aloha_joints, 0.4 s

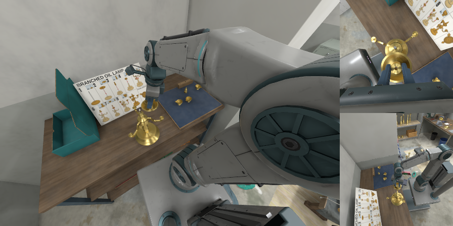R joints -13 -17 -10 127 11 64 110, 351 53 300, 10 24 -97, 93 -37 0, 27. Torso joints 495. Base. Head -25 52. Camera -8 119 679, 56 -26 -79, -42 -91 0
[-0.231, -0.297, -0.181, 2.209, 0.199, 1.119, 1.927, 0.25, 0.495, 0.000, 0.000, 0.000, -0.434, 0.907]

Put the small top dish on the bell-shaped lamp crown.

[-0.257, -0.245, -0.110, 2.176, 0.220, 1.083, 2.007, 0.00, 0.495, 0.000, 0.000, 0.000, -0.434, 0.907]
